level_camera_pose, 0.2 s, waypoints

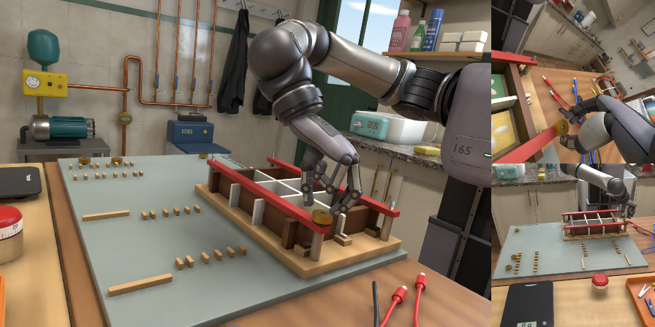R 121 146 408, 0 100 0, 83 1 -56, 22, tips 6 22 104, 21 56 105, 6 56 106, -8 36 47. Base. Camera 261, 3 25 97, 99 -12 0
R530537352500600500583501444022t500500500i500500500m500500500r500500500 B500500500

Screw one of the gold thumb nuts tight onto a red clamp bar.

R530534352500600500583501444035t503493500i500507500m500507500r500499503
